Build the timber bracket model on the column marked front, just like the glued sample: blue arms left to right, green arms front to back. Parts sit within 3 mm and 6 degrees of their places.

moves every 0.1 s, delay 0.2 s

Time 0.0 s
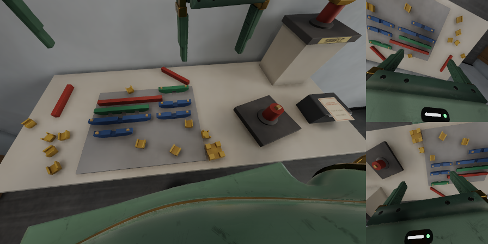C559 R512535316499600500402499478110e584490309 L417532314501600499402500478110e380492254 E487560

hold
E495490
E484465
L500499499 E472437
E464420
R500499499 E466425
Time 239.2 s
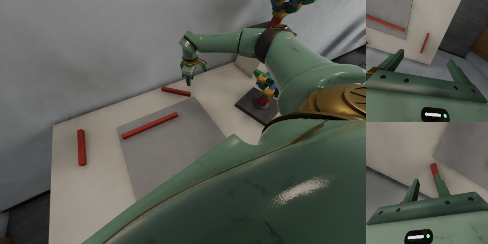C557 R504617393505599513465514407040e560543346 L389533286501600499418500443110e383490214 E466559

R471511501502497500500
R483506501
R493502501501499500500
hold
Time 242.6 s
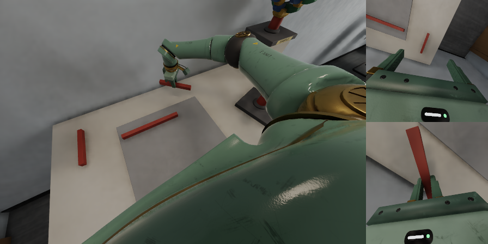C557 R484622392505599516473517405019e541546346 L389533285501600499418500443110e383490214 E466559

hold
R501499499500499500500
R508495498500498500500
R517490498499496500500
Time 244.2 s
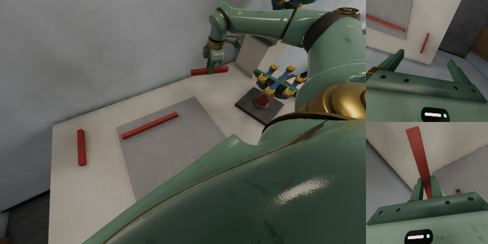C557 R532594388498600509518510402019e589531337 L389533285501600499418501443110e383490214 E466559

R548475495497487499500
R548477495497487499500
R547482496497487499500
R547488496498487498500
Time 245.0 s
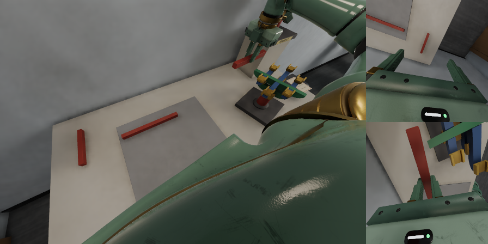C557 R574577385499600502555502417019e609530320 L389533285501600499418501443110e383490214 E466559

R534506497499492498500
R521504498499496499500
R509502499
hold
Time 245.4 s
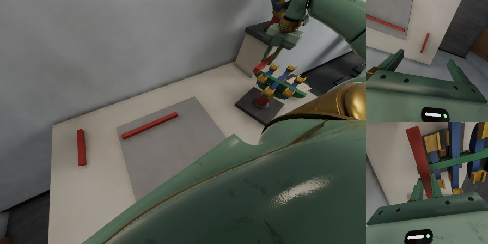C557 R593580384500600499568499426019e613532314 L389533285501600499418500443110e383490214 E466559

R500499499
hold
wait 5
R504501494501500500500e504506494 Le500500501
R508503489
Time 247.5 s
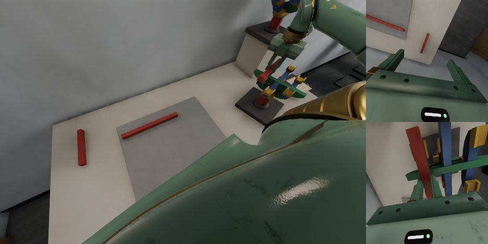C557 R599586379501600501568500427019e617535308 L389533285501600499418500443110e383490214 E466559

R500499500
hold
R500499499500500500515
R500500499500500500513
hold
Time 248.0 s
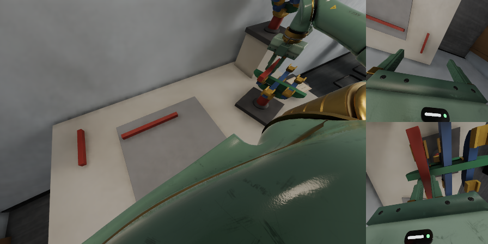C557 R599586379501600501568500427019e617535308 L389533285501600499418500443110e383490214 E466559

hold
R500498500
R500492500
R500486500
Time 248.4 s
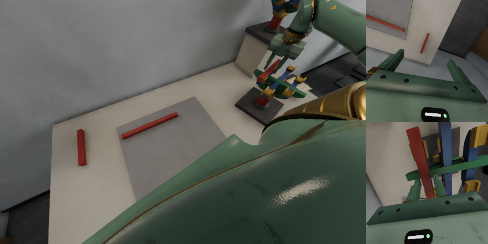C557 R599586379501600501568500427032e617535308 L389533285501600499418500443110e383490214 E466559

R501481499
R499477499
R488479496500501500500
R476485492500502500504
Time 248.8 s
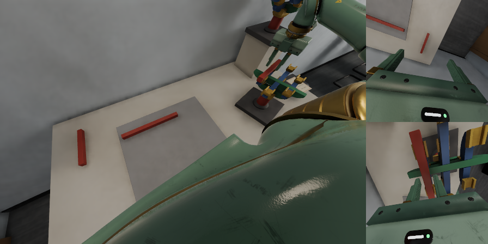C557 R599580379501600501568500427032e616534308 L389533285501600499418500443110e383490214 E466559

R463492488499503500500
R453497485499503500500
R449499483500502500500
R449500483500502500500
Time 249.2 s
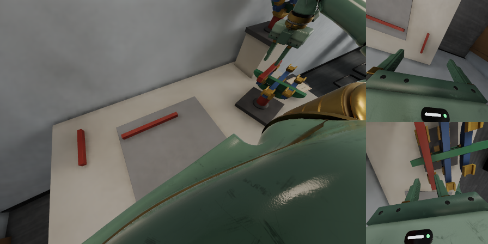C557 R589574376501600501566500425036e616533309 L389533285501600499418500443110e383490214 E466559

R449503483499503501500
R449508483499503501500
R451513484500503501500
R452517485500503501500
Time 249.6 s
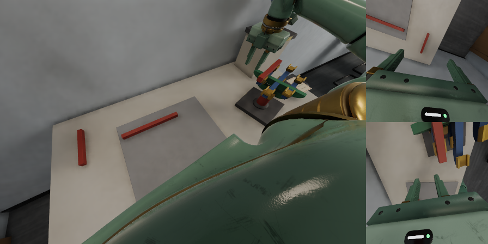C557 R566574369501600501563500423036e613532314 L389533285501600499418500443110e383490214 E466559

R453520485499503501500
R454522485500502501500e479495524
R454524485500502501500e475495525
R454524485500503501500e472496525
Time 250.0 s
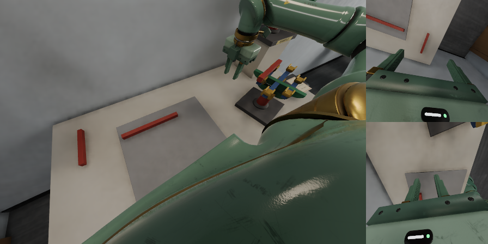C557 R545582362501600500560499420036e606530323 L389533285501600499418500443110e383490214 E466559

R454524486500503501500
R455524486500503501500
R455524486500503501500
R454524486500503501500
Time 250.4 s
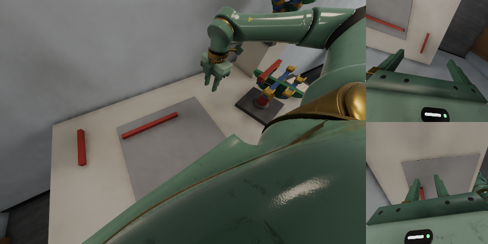C557 R524592355501600500557499418036e593529334 L389533285501600499418500443110e383490214 E466559

R454525486501503501500
R454525487501503501500
R454524486500502501500
R454525486500502501500
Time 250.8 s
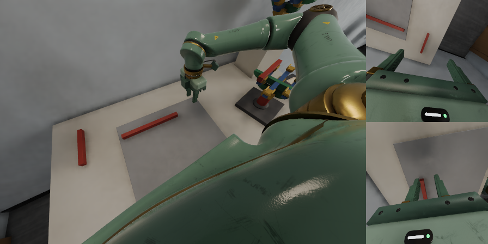C557 R504603348501600500553500415036e575532344 L389533285501600499418500443110e383490214 E466559

R454525486500503501500
R454524487501503501500e452517501
R456523488501503501500e454515498
R460522488
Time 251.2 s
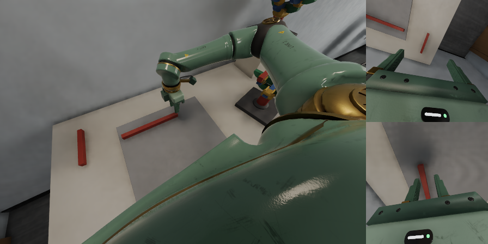C557 R484614342501600499550499413036e554540348 L389533285501600499418500443110e383490214 E466559

R471516491500501501500
R482509495
R491504498501501501500
hold
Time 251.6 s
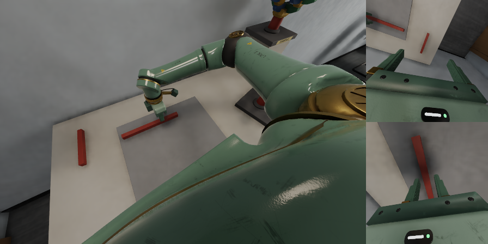C557 R468623337501600500547499412036e537546346 L389533285501600499418500443110e383490214 E466559

hold
hold
hold
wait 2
R500500500
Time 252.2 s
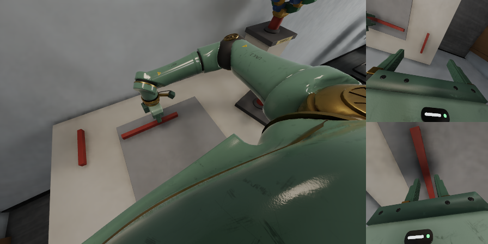C557 R465625336500600500546500411036e535547345 L389533285501600499418500443110e383490214 E466559

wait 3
R499506500
R497513499
R497519499
R498521499500501500500
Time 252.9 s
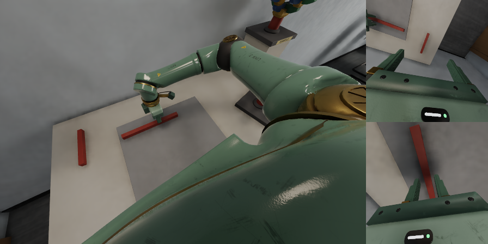C557 R465627336500600500546500411036e534548345 L389533285501600499418500443110e383490214 E466559

R499516500
R500511500
hold
hold
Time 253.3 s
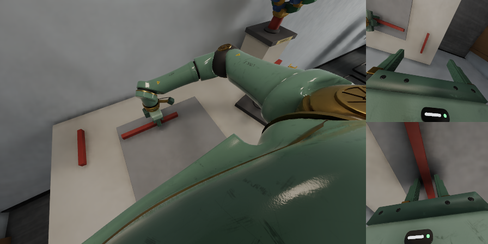C557 R464634336500600500545500411036e532553343 L389533285501600499418500443110e383490214 E466559

hold
R501500500500500500464
hold
hold
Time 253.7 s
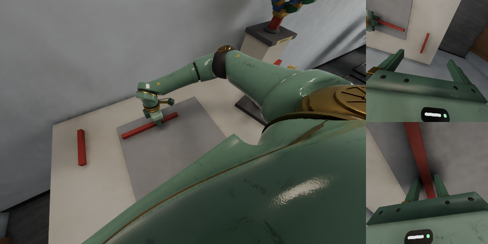C557 R464635336500600500545500411035e532554343 L389533285501600499418500443110e383490214 E466559

hold
R500496499
R500491499
R500482500
R500473500
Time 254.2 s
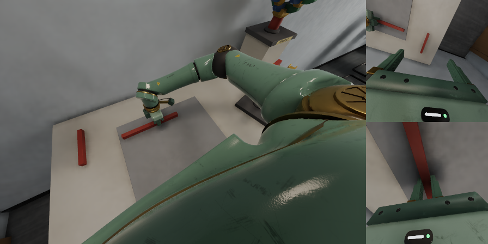C557 R464635336500600500545500411019e532554343 L389533285501600499418500443110e383490214 E466559

R500472499
R500479499
R501488499
hold
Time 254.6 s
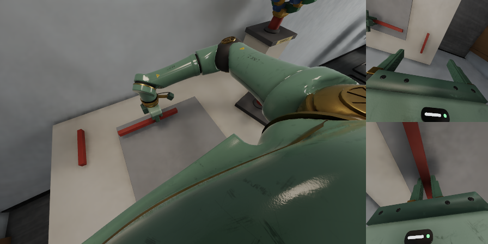C557 R464625336500600500545500411019e533548345 L389533285501600499418500443110e383490214 E466559

R500499500
hold
hold
R508495502
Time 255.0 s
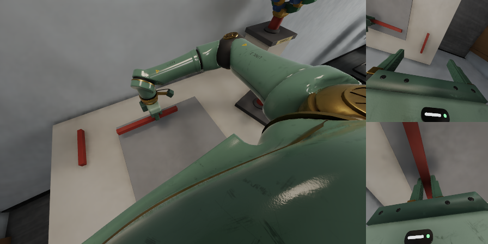C557 R464622336500600500545500411019e534547345 L389533285501600499418500443110e383490214 E466559

R517488504
R528480507500498501500
R537474509499497500500
R543472510499498499500
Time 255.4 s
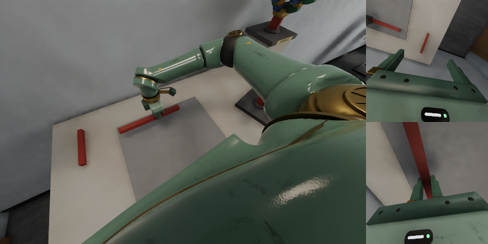C557 R468620337500600500545500411019e538545346 L389533285501600499418501443110e383490214 E466559

R544471511500498499500
R543471511500497500500e545479496
R543471511499497500500e545478493
R544471511499498499500
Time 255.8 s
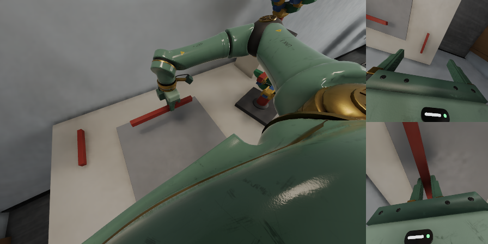C557 R485608342500600501549501413019e556537348 L389533285501600499418501443110e383490214 E466559

R544470511499498499500
R544470511499498499500
R544471511500497499500
R544472512500497500500
